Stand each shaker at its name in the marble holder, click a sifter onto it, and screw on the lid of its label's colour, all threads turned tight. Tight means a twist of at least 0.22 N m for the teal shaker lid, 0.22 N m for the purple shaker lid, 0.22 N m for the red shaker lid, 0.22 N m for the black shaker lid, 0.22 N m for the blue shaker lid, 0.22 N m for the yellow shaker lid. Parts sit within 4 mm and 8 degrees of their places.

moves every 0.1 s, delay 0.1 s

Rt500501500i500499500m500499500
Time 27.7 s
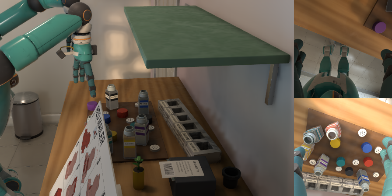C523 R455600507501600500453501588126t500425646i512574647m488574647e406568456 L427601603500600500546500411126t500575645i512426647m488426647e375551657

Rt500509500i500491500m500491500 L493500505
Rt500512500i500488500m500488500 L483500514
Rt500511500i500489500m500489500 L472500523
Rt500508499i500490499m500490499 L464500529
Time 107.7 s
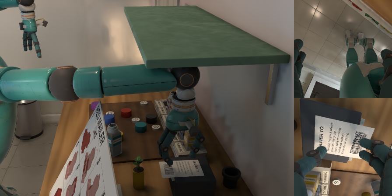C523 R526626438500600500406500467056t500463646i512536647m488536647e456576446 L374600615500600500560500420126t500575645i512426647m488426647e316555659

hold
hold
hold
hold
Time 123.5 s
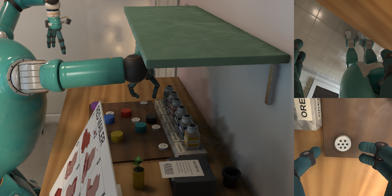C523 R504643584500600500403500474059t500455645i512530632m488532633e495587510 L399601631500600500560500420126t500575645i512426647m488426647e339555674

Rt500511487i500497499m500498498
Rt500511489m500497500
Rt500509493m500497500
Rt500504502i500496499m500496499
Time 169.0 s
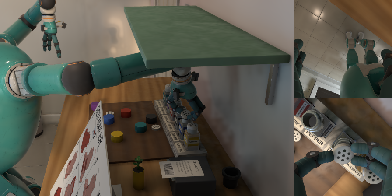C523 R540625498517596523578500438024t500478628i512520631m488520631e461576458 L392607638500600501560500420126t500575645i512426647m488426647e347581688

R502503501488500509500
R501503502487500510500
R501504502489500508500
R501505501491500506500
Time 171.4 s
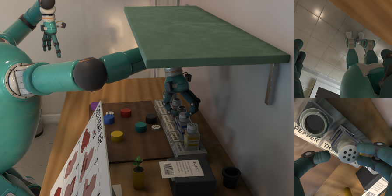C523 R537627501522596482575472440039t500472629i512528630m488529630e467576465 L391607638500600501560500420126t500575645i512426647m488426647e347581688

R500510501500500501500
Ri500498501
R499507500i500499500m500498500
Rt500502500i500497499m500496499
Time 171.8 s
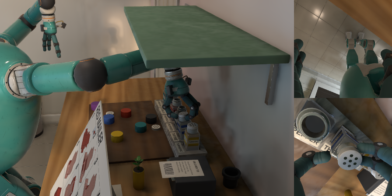C523 R537630501522596482575472440039t500473628i512528630m488529631e467576465 L391607638500600501560500420126t500575645i512426647m488426647e347581688

Rt500505499i500494498m500493498
R500505500t500506499i500493498m500492498
R501502500t500502500i500495499m500495499
R502499499t500495502i500501500m500500501
R503497498t500490503i500505501m500504501
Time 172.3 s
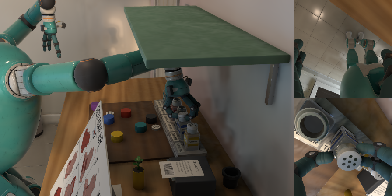C523 R537630501521596482575473440032t500478626i512526629m488527629e467576465 L391607638500600501560500420126t500575645i512426647m488426647e347581688

R505496497t500490503i500506501m500505501
R506496496t500492502i500504501
R505496496t500497501
R505495496
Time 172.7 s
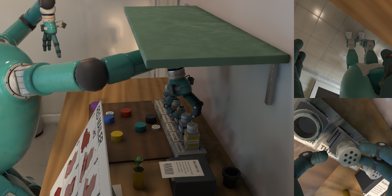C523 R539629500521596482575473440047t500467629i512531630m488531631e467576466 L391607638500600501560500420126t500575645i512426647m488426647e347581688

R504493497
R503491498
R502490499
R501493499
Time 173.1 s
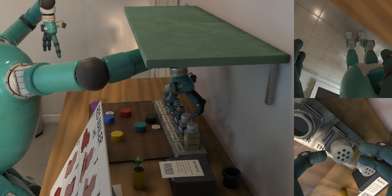C523 R540626499521596482575473440048t500467630i512532630m488532631e468576466 L392607638500600501560500420126t500575645i512426647m488426647e347581688

hold
hold
hold
R496501503500501500500t500505500i500495500m500495500
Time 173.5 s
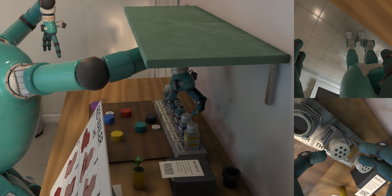C523 R541624498521596482575473440048t500467630i512532630m488532631e468576466 L392607638500600501560500420126t500575645i512426647m488426647e347581688

R490501507500503499500
R481503513500507500500
R474505518501510501500t500502499i500499500m500499500
R468506524501512501500t500505498i500497499m500497499
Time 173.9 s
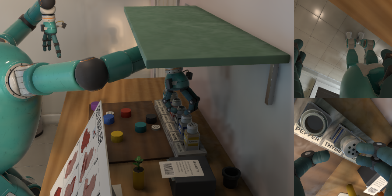C523 R535625503520596481570473434039t500471630i512527630m488527631e467576466 L391607638500600501560500420126t500575645i512426647m488426647e347581688

R465506528502514502500t500501499i500499500m500498500
R465506530503515503500t500503499i500496499m500496499
R468506530503514504500t500499501i500501501m500501501e505496508
R473505526503512504500
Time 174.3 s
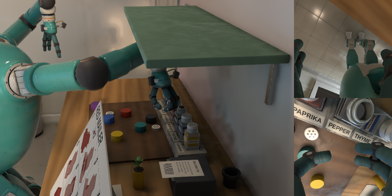C523 R520628515513597481556477420034t500474628i512525630m488525630e468576466 L391607638500600501560500420126t500575645i512426647m488426647e347581688

R481503521503510503500
R489503511m500501500
Rt500499500
hold
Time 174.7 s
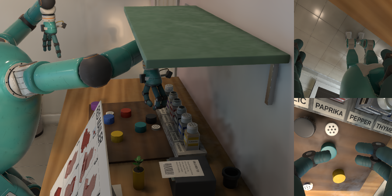C523 R513629522508598483547481414036t500473629i512526631m488526631e469574469 L392607638500600501560500420126t500575645i512426647m488426647e347581688

hold
hold
B499500500
B491500500
B477501500
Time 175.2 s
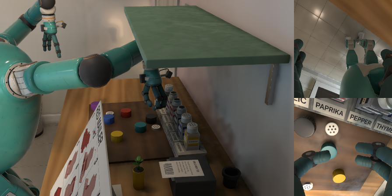C523 R513629522508598483547482414037t500472629i512526631m488527631e469574469 L391607638500600500560500420126t500575645i512426647m488426647e347581688

B463503500
B451504501
B445505501
B446504501
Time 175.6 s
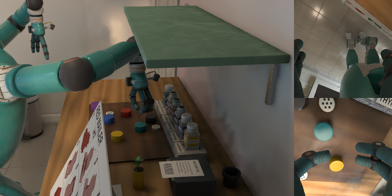C523 R498629513508598483547482414037t500472629i512526631m488527631e457574461 L377607628500600500560500420126t500575645i512426647m488426647e335581680

B453504500
B464503500
B479502500
hold
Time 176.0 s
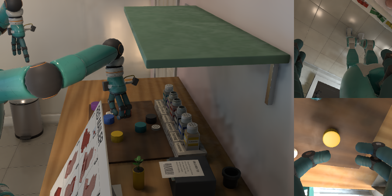C523 R483629503508598484547482414037t500472629i512526631m488527631e440574450 L361606618500600501560500420126t500575645i512426647m488426647e317581669

hold
hold
hold
hold
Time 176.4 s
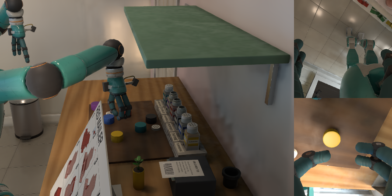C523 R482629503508598483548482414037t500472629i512526631m488527631e438574449 L361607618500600500560500420126t500575645i512426647m488426647e316581668

hold
hold
R493503509501504501500
R484505517503508501500
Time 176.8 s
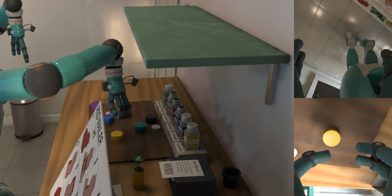C523 R482629503508598484547482414037t500472629i512527631m488527631e438574449 L360607618500600501560500420126t500575645i512426647m488426647e316581668

R477507526505511502500
R472508531506513502500
R470510533506515502500
R470512533506515502500
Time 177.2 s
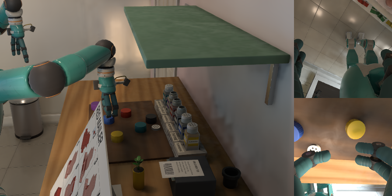C523 R471633515503599490531490406037t500472629i512527631m488527631e440575452 L360607618500600501560500420126t500575645i512426647m488426647e316581668

R474513528506512502500
R480515522506509501500
R487517513504506501500
R494517506502503501500
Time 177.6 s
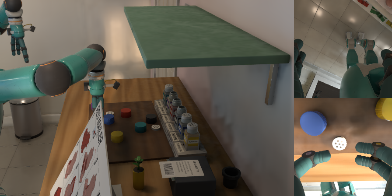C523 R460639527500600499515499401037t500472629i512527631m488527631e443575455 L360607618500600501560500420126t500575645i512426647m488426647e316581668

R498511502
hold
R500500500
hold
hold
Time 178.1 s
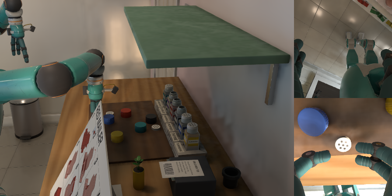C523 R459643528500600500514500401037t500472629i512527631m488527631e444576456 L360607618500600501560500420126t500575645i512426647m488426647e316581668

hold
R499512501500501499500
R498523501e502501503
R498526500
R499521500
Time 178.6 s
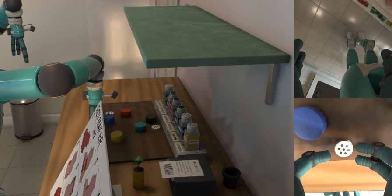C523 R459649528500600500513500401037t500472629i512527631m488527631e444577457 L360607618500600501560500420126t500575645i512426647m488426647e316581668

R499513500
R500505500
hold
hold
R500500500t500504500i500496500m500496500
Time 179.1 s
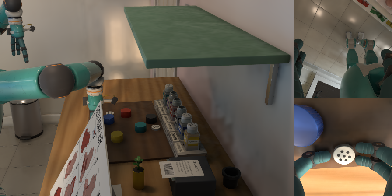C523 R459653528501600500513500401037t500472629i512527630m488527630e445578457 L360607618500600501560500420126t500575645i512426647m488426647e316581668

R500499500t500505500i500495500m500495500
Rm500495500
Rt500503500i500495500m500495500
Rt500499500i500495500m500498500
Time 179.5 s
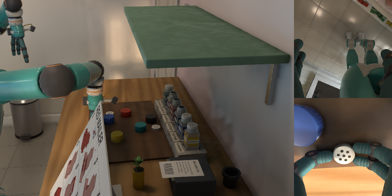C523 R459653528501600500513500401028t500477629i512522630m488522631e445578457 L360607618500600501560500420126t500575645i512426647m488426647e316581668

Rt500503498i500497498m500496498
Rt500509495i500494497m500492496
Rt500513493i500492495m500490495
Rt500511495
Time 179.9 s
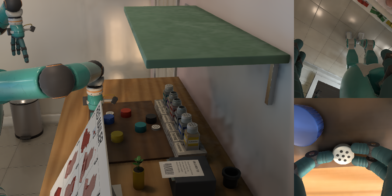C523 R459653528501600500513500401025t500478628i512520630m488521630e445578457 L360607618500600501560500420126t500575645i512426647m488426647e316581668

Rt500513495i500490496m500488496
Rt500512495
R500498500500501499500m500489495
R500489500t500510495i500490496m500489495
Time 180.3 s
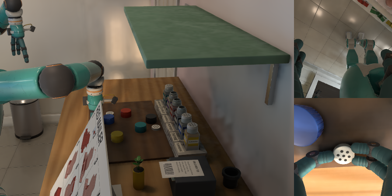C523 R459653528501600500513500401025t500478629i512520630m488521631e445578457 L360607618500600501560500420126t500575645i512426647m488426647e316581668

R502479501500501499500t500509496i500491496m500490495
R506474504498504498500i500492496
R512473507496509495500m500491496
R520474511494515491500t500508497i500492497
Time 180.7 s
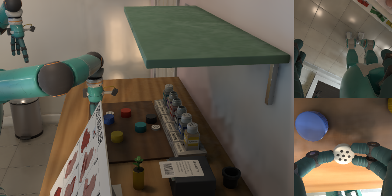C523 R461644529504600498508498400025t500478629i512520630m488521631e445576457 L360607618500600501560500420126t500575645i512426647m488426647e316581668

R526476512493519489500i500493497
R526481510494517490500
R522486506496513491500m500492496
R513492502498507495500t500507497
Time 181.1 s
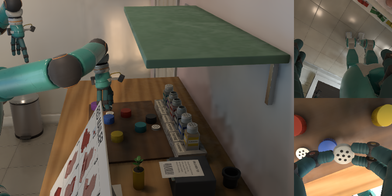C523 R471634533516598487482490402025t500478629i512520631m488521631e449574467 L360607618500600501560500420126t500575645i512426647m488426647e316581668

R504497500500503498500
hold
hold
B501500500
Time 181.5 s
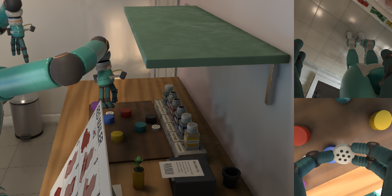C523 R474633534518597486477490403025t500478629i512520631m488521631e449574469 L360607618500600501560500420126t500575645i512426647m488426647e316581668

B504496500
B510489500
B518481500
B524474500
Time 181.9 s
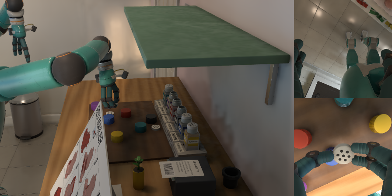C523 R477632533519597486477490403025t500478629i512520631m488521631e452574469 L363607618500600500560500420126t500575645i512426647m488426647e318581668

B528470501
B530468501
B529469501
B527471500
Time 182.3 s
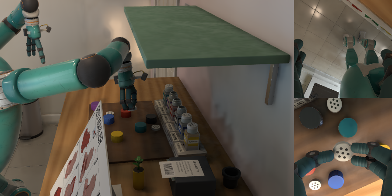C523 R495633530519597486477490403025t500478629i512519631m488520630e469574466 L382607614500600501560500420126t500575645i512426647m488426647e335581665

Ri500494497m500494497 B523476500
B517482500
Rt500507497m500494498 B509490500
hold
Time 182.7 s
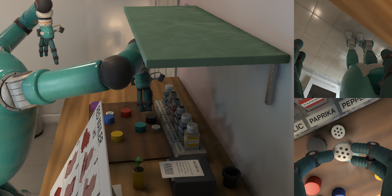C523 R509633528518597486477490403025t500478630i512519630m488519630e484574463 L396607612500600501560501420126t500575645i512426647m488426647e350581662

hold
Ri500495498m500495498
Rt500506497
hold
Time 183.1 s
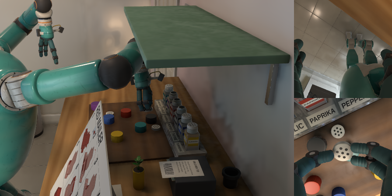C523 R508633528519597486477490403025t500478630i512519630m488519630e484574463 L394607612500600501560500420126t500575645i512426647m488426647e350581662

hold
hold
R508495497500504498500
R519490494501508495500
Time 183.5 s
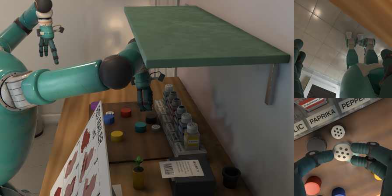C523 R509633528519597486477490403025t500477630i512519630m488519630e484574463 L395607612500600501560500420126t500575645i512426647m488426647e350581662

R527485491502510493500
R531482489503511493500
R532484490503510495500
R531489492503509497500
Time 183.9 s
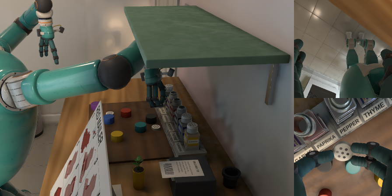C523 R519627524525596485463495407025t500477630i512519630m488519630e484573462 L395607612500600501560500420126t500575645i512426647m488426647e350581662

R526495494502507498500
R521498496502505499500
R512499498
hold
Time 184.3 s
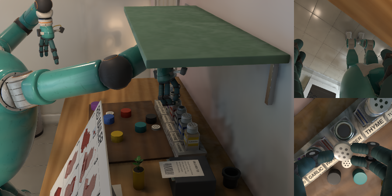C523 R532624521526596486453500412025t500477630i512519630m488519630e484573462 L395607612500600501560500420126t500575645i512426647m488426647e350581662

R500500500500500499500
hold
R501500499
R506500495499500499500
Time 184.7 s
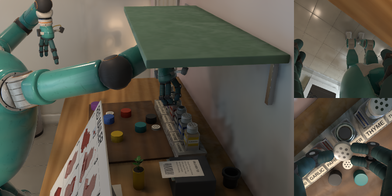C523 R532624521526595486453500412025t500477630i512519630m488519630e484573463 L395607612500600501560500420126t500575645i512426647m488426647e350581662

R511500491
R513499490499500498500
R512499491
R507500495501500502500
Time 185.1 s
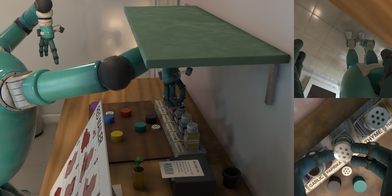C523 R537623517528595485453500412025t500477630i512519630m488519630e484574462 L395607612500600501560500420126t500575645i512426647m488426647e350581662

R503501498503500507500
R501501500505500510500
R501502500507500511500
R502502499507500512500
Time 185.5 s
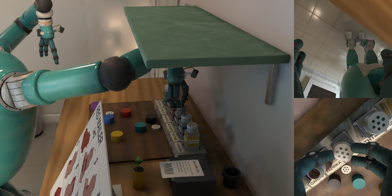C523 R538624516518598490452500412025t500477630i512519630m488519630e484574462 L395607612500600501560500420126t500575645i512426647m488426647e350581662

R502502499507500512500
R501503500505500510500
R501504500503500506500e501499504
R501503500502500503500
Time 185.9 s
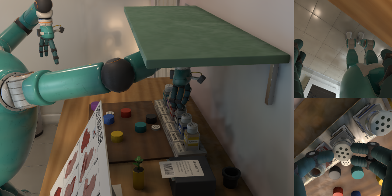C523 R538625516502600499452500412025t500478630i512519630m488519630e485576464 L395607612500600501560500420126t500575645i512426647m488426647e350581662

R500502500t500508496
Rt500509495i500493497m500494497
Rt500510495i500492497m500492497
Rt500508496i500494497m500494497
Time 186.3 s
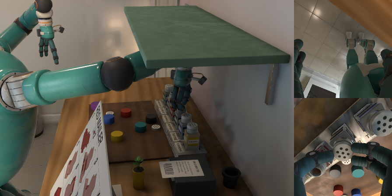C523 R538625516500600500452500412025t500478629i512520630m488520631e485575464 L395607612500600501560500420126t500575645i512426647m488426647e350581662

R500501500t500503499i500498499m500498499
R500500500t500499500i500501500m500501500
Rt500497500i500502500m500502500
Rt500496500i500504500m500504500
Rt500495500i500506500m500506500
R500500500
R500500501496500502500
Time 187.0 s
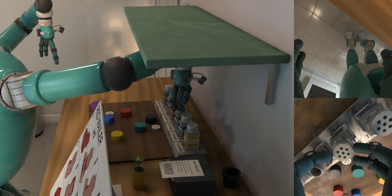C523 R538625516500600500452500412032t500474629i512523630m488523631e485575464 L395607612500600501560500420126t500575645i512426647m488426647e350581662

R501500502491500505500
R502500504489500506500
R503500505490500505500
R506500509494500503500
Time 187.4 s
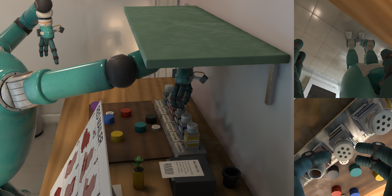C523 R538625517496600492452491413037t500472629i512526631m488526631e488575472 L395607612500600501560500420126t500575645i512426647m488426647e350581662

R508500513
R506504510499500500500
R502507504
R501510500
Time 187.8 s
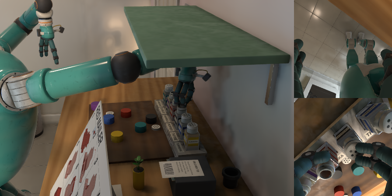C523 R541626521491598484453482414037t500472629i512526630m488526630e490576482 L395607612500600501560500420126t500575645i512426647m488426647e350581662

R501513500i500500501
R501515500
R501517501m500500503
R501517501i500501504m500501504
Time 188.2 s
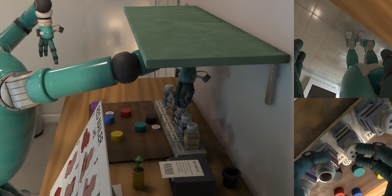C523 R541627521492598483453481414037t500472629i512526627m488526628e490577482 L394607612500600501560500420126t500575645i512426647m488426647e350581662

Ri500501506m500501506
hold
Ri500502507m500502507
R501514501i500502507m500502507
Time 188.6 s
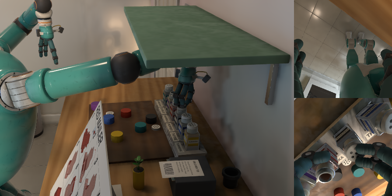C523 R541627521491598483453481414037t500472629i512526627m488526627e490577483 L394607612500600501560500420126t500575645i512426647m488426647e350581662

R501505501i500502508m500502508
R501495501502500500500
R498495499504501501500i500502506
R495498495506503503500
